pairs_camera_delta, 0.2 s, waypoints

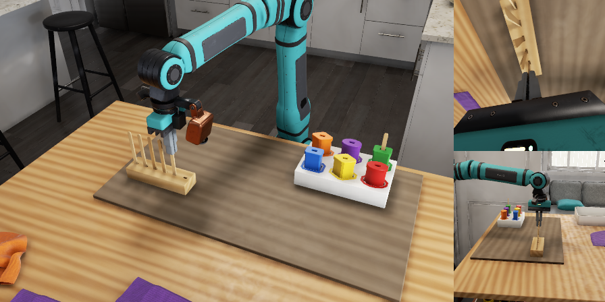R -144 -7 1117, 3 81 59, 44 -54 72, 2. Camera 1652, -4 -81 -59

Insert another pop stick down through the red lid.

position x=+9 y=-37 z=-29 rotation rx=+0.2 ry=+0.1 rz=-0.1 grip=-2
